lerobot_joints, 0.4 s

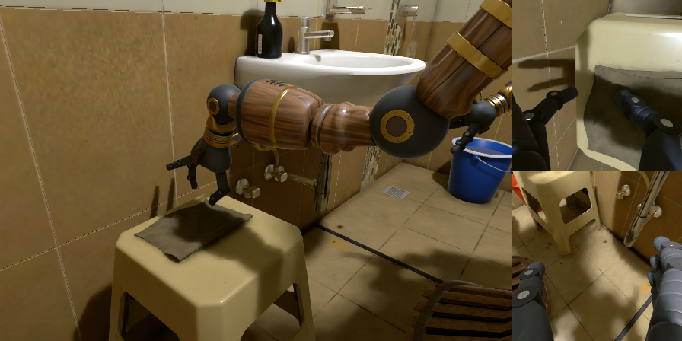R joints -50 52 120 100 -19 9, 325 -262 593, 57 61 -55, 76 -64 7, 126, tips 0 -75 145, 23 74 147, 0 74 147, -23 74 147. L joints 25 5 65 5 -71 1, 667 290 504, 33 2 -95, -94 -5 -33, 46, tips 0 32 145, 23 -102 129, 0 -31 146, -23 -102 130. Torso joints 554. Camera 102 745 881, 61 -68 -41, -74 -67 3
{"right_j1.pos": -49.5, "right_j2.pos": 52.1, "right_j3.pos": 120.4, "right_j4.pos": 100.4, "right_j5.pos": -18.9, "right_j6.pos": 9.2, "right_grip.pos": 100, "right_thumb_x.pos": 0.0, "right_thumb_y.pos": -75.3, "right_thumb_z.pos": 145.1, "right_index_x.pos": 23.0, "right_index_y.pos": 73.6, "right_index_z.pos": 146.7, "right_middle_x.pos": 0.0, "right_middle_y.pos": 73.6, "right_middle_z.pos": 146.7, "right_ring_x.pos": -23.0, "right_ring_y.pos": 73.6, "right_ring_z.pos": 146.7, "left_j1.pos": 25.0, "left_j2.pos": 5.3, "left_j3.pos": 64.8, "left_j4.pos": 4.6, "left_j5.pos": -70.8, "left_j6.pos": 0.6, "left_grip.pos": 36, "left_thumb_x.pos": 0.0, "left_thumb_y.pos": 32.5, "left_thumb_z.pos": 144.9, "left_index_x.pos": 23.0, "left_index_y.pos": -102.4, "left_index_z.pos": 129.4, "left_middle_x.pos": 0.0, "left_middle_y.pos": -31.1, "left_middle_z.pos": 146.4, "left_ring_x.pos": -23.0, "left_ring_y.pos": -101.8, "left_ring_z.pos": 129.9, "t1.pos": 554.1}

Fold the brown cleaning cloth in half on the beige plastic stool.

{"right_j1.pos": -49.5, "right_j2.pos": 52.1, "right_j3.pos": 120.4, "right_j4.pos": 100.3, "right_j5.pos": -18.9, "right_j6.pos": 9.2, "right_grip.pos": 100, "right_thumb_x.pos": 0.0, "right_thumb_y.pos": -75.3, "right_thumb_z.pos": 145.1, "right_index_x.pos": 23.0, "right_index_y.pos": 73.6, "right_index_z.pos": 146.8, "right_middle_x.pos": 0.0, "right_middle_y.pos": 73.6, "right_middle_z.pos": 146.8, "right_ring_x.pos": -23.0, "right_ring_y.pos": 73.6, "right_ring_z.pos": 146.8, "left_j1.pos": 26.3, "left_j2.pos": 5.6, "left_j3.pos": 67.9, "left_j4.pos": 4.8, "left_j5.pos": -75.3, "left_j6.pos": 0.8, "left_grip.pos": 36, "left_thumb_x.pos": 0.0, "left_thumb_y.pos": 32.3, "left_thumb_z.pos": 144.9, "left_index_x.pos": 23.0, "left_index_y.pos": -102.9, "left_index_z.pos": 129.2, "left_middle_x.pos": 0.0, "left_middle_y.pos": -31.4, "left_middle_z.pos": 146.4, "left_ring_x.pos": -23.0, "left_ring_y.pos": -103.1, "left_ring_z.pos": 129.1, "t1.pos": 554.1}
